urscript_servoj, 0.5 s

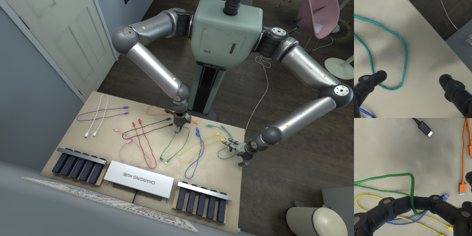R joints 109 24 -126 114 -52 5 7, 465 -89 103, 1 10 -99, -98 19 1, 0, tips 0 -9 130, 23 77 145, 0 6 131, -23 78 145. L joints 95 47 -116 100 -60 0 3, 535 257 53, 6 -10 -99, 76 65 -2, 73, tips 0 46 145, 23 -102 130, 0 -44 147, -23 -102 129. Torso joints 770. Base. Camera 858 -48 966, -46 -8 -89, -26 96 5
servoj([1.9094, 0.4244, -2.1924, 1.9881, -0.9123, 0.0887, 0.1275]) # right
rq_move(255) # right
set_thumb([0.000, -0.009, 0.130]) # right
set_index([0.023, 0.077, 0.145]) # right
set_middle([0.000, 0.006, 0.131]) # right
set_ring([-0.023, 0.078, 0.145]) # right
servoj([1.6583, 0.8244, -2.0318, 1.7426, -1.0504, 0.0031, 0.0451]) # left
rq_move(108) # left
set_thumb([0.000, 0.046, 0.145]) # left
set_index([0.023, -0.102, 0.130]) # left
set_middle([0.000, -0.044, 0.147]) # left
set_ring([-0.023, -0.102, 0.129]) # left
set_torso([0.770])
set_base([0.000, 0.000, 0.0000])

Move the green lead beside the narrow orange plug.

servoj([1.7261, 0.4080, -2.1928, 2.0349, -0.9013, -0.1206, 0.1456]) # right
set_thumb([0.000, -0.003, 0.125]) # right
set_index([0.023, 0.078, 0.145]) # right
set_middle([0.000, -0.006, 0.125]) # right
servoj([1.6592, 0.8251, -2.0316, 1.7434, -1.0511, 0.0036, 0.0451]) # left
set_index([0.023, -0.104, 0.128]) # left
set_ring([-0.023, -0.103, 0.129]) # left
set_base([0.000, 0.000, 0.0002])
